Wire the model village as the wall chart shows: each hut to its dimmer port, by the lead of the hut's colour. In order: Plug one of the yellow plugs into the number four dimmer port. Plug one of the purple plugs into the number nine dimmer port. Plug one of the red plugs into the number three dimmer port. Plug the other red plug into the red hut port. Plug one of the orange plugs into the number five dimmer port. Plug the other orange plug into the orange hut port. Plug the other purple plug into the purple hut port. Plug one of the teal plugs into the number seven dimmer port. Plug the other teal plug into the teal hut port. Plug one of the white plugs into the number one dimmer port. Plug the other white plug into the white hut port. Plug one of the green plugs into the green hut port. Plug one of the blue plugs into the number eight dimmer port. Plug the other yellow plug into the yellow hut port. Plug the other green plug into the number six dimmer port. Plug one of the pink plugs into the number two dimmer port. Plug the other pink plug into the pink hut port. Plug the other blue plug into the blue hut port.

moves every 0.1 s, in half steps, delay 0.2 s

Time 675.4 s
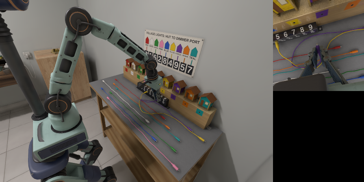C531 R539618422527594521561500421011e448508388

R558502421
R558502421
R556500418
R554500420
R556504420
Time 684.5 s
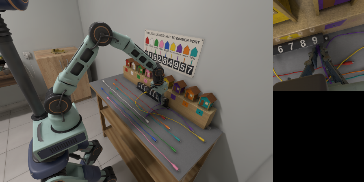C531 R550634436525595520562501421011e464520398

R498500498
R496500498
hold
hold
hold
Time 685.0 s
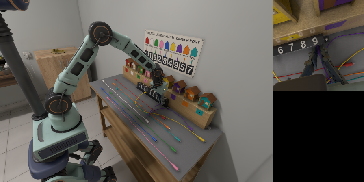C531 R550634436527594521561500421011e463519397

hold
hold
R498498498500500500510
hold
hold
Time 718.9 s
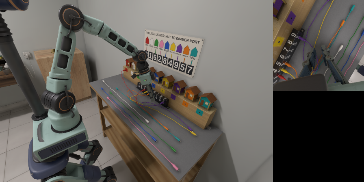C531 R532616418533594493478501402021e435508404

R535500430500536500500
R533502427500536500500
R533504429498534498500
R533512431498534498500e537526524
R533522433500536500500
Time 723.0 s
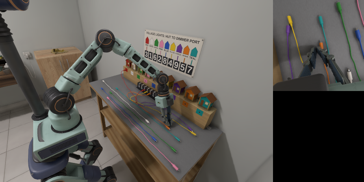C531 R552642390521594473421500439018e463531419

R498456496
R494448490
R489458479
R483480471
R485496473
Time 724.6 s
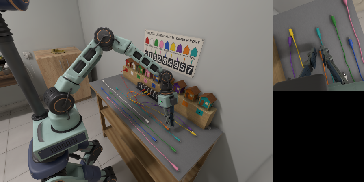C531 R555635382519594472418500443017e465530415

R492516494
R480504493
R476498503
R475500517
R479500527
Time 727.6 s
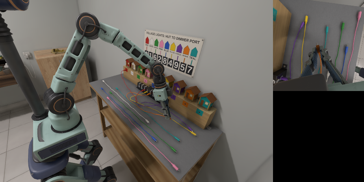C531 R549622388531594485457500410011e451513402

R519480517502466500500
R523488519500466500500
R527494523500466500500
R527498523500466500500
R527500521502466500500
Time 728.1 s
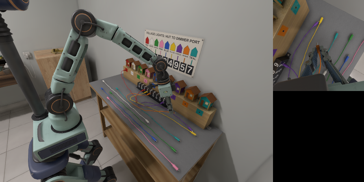C531 R554615392534594497492500400011e453511394

R527502521502466500500
R527502521502464500500e526514491
R527502521500464500500e528516491
R527504521500466500500
R529506519500466500500
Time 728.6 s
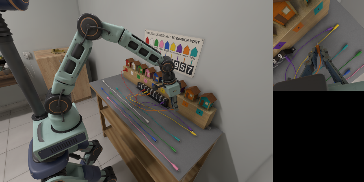C531 R562615398533594509525500403011e460515390

R529508521502466500500
R529508519502466500500
R529508519500468500500
R529508521500478500500
R527508521500490500500
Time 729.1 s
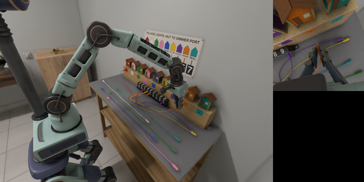C531 R569616404529594518552500415011e467520387

R517504513500496498500
hold
hold
R500500500
hold
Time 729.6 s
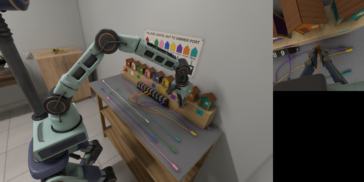C531 R574618407527594521562500421011e473524387

hold
R504498504
R508498510
R509498512
R512500511
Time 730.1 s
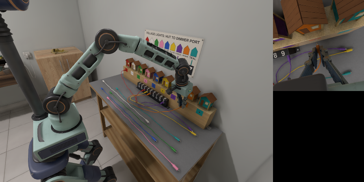C531 R575617408527594521561500421011e473524387

R514498511
R515500513
R521498517
R523496519
R523496517
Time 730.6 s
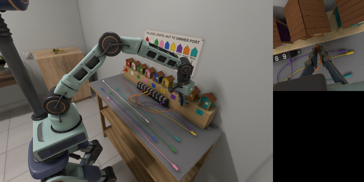C531 R578617411526594520561500421011e476528389

hold
R508500506
R500502502
R498502500
hold
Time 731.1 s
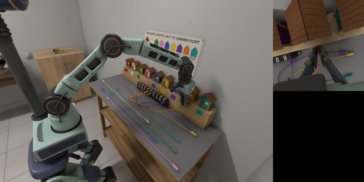C531 R579617411526594520561500421011e477529389

hold
R492502494
R485502487
R477502479
R475502477
R487502487
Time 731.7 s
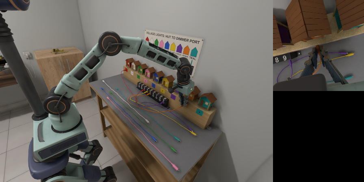C531 R578617411529593521561499421011e475526388

hold
R500500500
hold
hold
hold
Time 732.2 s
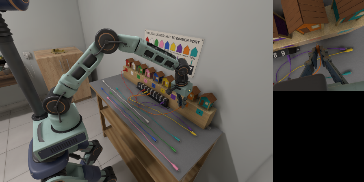C531 R574618408527594521561500421011e473524387

R504498502
R508496506
R510498510
R512500511
R516500511
R517500513
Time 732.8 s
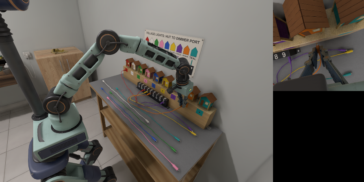C531 R576617409527594521561500421011e474525387

R519498515
R523496517
R523496517
R516498511
R508500504
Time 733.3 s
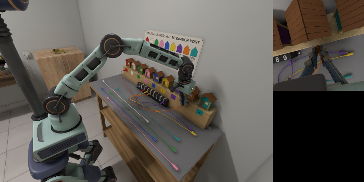C531 R579617411525595520561500421011e477529389

R500502500
R500502500
R500502500
hold
hold
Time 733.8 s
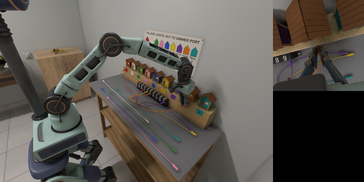C531 R579617411527594521561500421011e476528389

R500500500500500500510
hold
hold
hold
R496492496500502500500
R486476489500504500500
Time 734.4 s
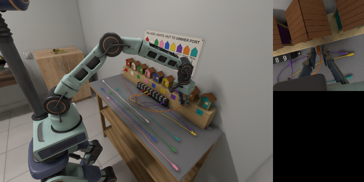C531 R579617411527594521561500421021e476528389

R479468485500512500500
R475476481500526500500
R471488481500534500500
R469494481500536500500
R469496479500538500500
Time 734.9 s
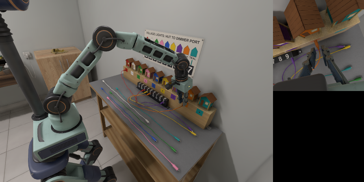C531 R574612408530594517550500413021e471523389

R473498479500536500500
R475500475498536500500
R477500471498538500500
R483504469500538500500
R493504468500536500500
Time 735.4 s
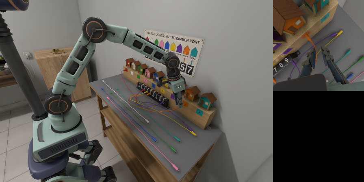C531 R565612401534594505513500401021e460516394

R504506466498536500500
R509508468498536500500
R515508471500536500500
R521510471500538500500
R525512475500538500500
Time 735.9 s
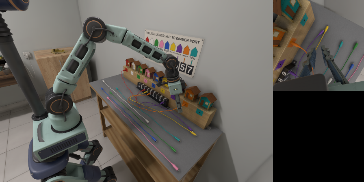C531 R566613393534594494482500402021e460517397

R525514479498536500500
R525516479498536498500
R527520483500536498500
R529522485500536498500
R529524489498536500500
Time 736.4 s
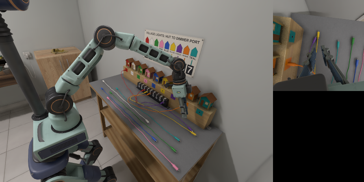C531 R573617386529594482449500414021e467525404

R528526491500536500500
R528528495500536498500
R528528497500536498500
R526530503500536498500
R526530501500532498500
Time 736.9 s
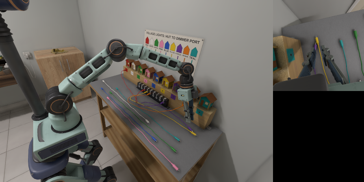C531 R580624384521594474422500437021e479540408

R526528501500526498500
R518522501500518500500
hold
hold
R500498502500498498500
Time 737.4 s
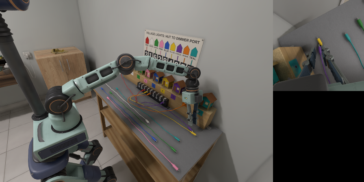C531 R586631384514594469409499458021e489556406

R502500502
hold
R500508500500502500500
R498522502500506500500
R496532504500508500500
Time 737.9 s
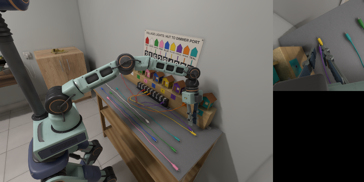C531 R586631384515594469410500457021e489556406

R496538506500508500500
R498536504500506500500
R500528502
R502516500
R506508502
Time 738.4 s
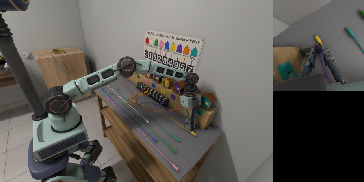C531 R586640385512594468407500463021e490561408

R508502504
R510500504
R508504504
R506512504
R502516504500502504479
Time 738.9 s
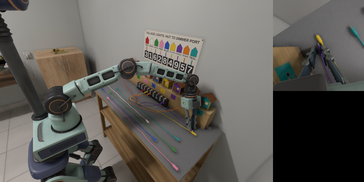C531 R587641386514594469407501462021e491563407

hold
hold
hold
hold
hold
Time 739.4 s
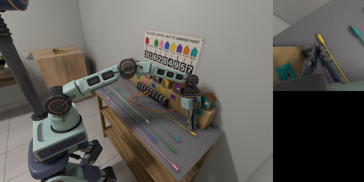C531 R588642386514594469407502462011e491563407

hold
hold
R500514502498504504510
R500514502498504504506
hold
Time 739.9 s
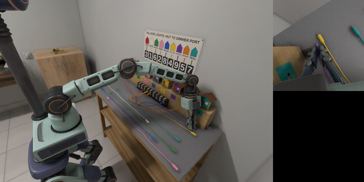C531 R588642386515594469408502462011e491563407

R498514502
R498512504
R496510508
hold
R496512508
R498514508498502504492
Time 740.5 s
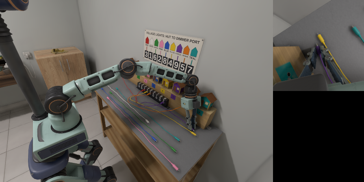C531 R588641386515594469407502462016e491562407

R496514508498502504492
R496514508498502506492
R496514508498504506494
R498514508498504504494
R498514508498502504494
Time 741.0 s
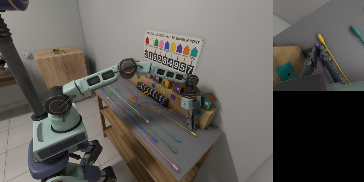C531 R588642386515594469408502462011e491563407

hold
hold
R498490508498504504500
R498466508498502504500
R498438508498496504500
R492418510500492506500
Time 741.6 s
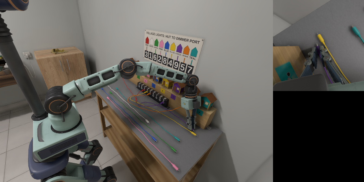C531 R588641386515594469408502462011e491562407

R472428501498486504500e469444515
R446438506504480502500e441410529
R422460498508476498500
R420512490502478502500
R444542495498482504500
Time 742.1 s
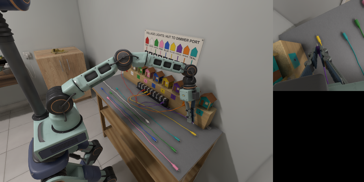C531 R581626387517594469412500452011e483548411

R472550499498486502500
R492556498500490502500
R498552498
R498540498
R498530500500500500510
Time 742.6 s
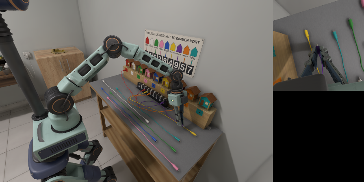C531 R569636385521594473421500438011e474539414

R500514502
hold
R500500500
hold
hold
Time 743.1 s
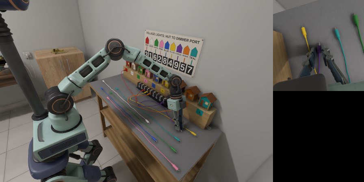C531 R569642385521594473421500438021e475540415

hold
R500486500
R502470500
R502458500
R502458498
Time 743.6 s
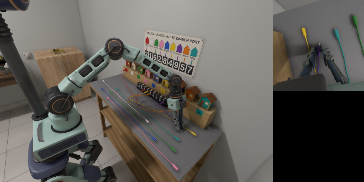C531 R569639385521594473421500438021e474539414

R504468492
R509482486
R508492490
hold
hold
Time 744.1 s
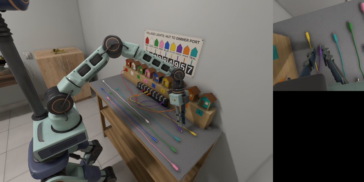C531 R570631383521594473421500438021e474537412

hold
R496514506500514500500
R491530512500530498500
R491538514498536498500
R493538512498532500500
R496534506500520500500
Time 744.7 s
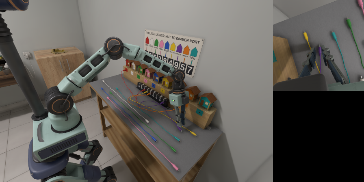C531 R570634385518594471415500447021e475540415

R498528500
R500514500
hold
R500504500500500500479
hold
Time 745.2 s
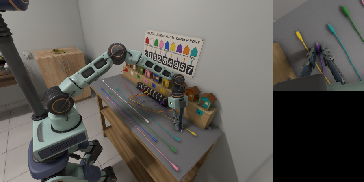C531 R569642386513594468408500462021e477547418

hold
hold
hold
hold
hold
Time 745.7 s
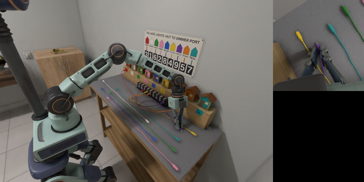C531 R569642386514594468408500462011e477547418

hold
R498484500500494502500
R496466502500486502500
R494456506500476500500
R492458508500468500500
R489460512500466500500
R487462511500466502500
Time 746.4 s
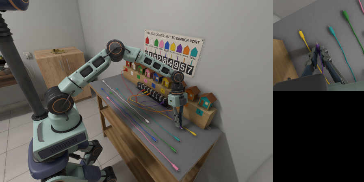C531 R568635387517594470414500449011e472538416

R487462513500466502500
R487462513500466502500
R485464515500464502500
R483466517500464502500
R483468521500464500500
